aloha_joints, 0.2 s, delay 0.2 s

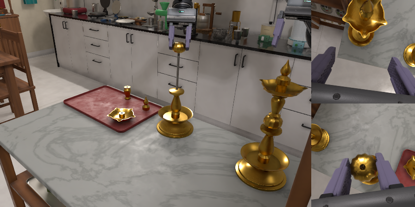R joints 67 22 -81 108 -67 -46 -54, 488 39 325, 50 31 -81, 53 -85 0, 44. L joints -2 22 2 134 50 -115 145, 414 370 368, 41 4 -91, 8 -100 -1, 94. Torso joints 618. Base. Camera 1177 525 524, -68 -58 -44, -65 76 1
[-0.030, 0.392, 0.038, 2.334, 0.868, -2.008, 2.537, 1.00, 1.163, 0.381, -1.408, 1.880, -1.163, -0.809, -0.950, 0.47, 0.618, 0.000, 0.000, 0.000]

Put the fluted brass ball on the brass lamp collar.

[-0.029, 0.392, 0.038, 2.333, 0.868, -2.008, 2.537, 1.00, 1.076, 0.406, -1.509, 1.805, -0.888, -0.848, -1.171, 0.36, 0.618, 0.000, 0.000, 0.000]
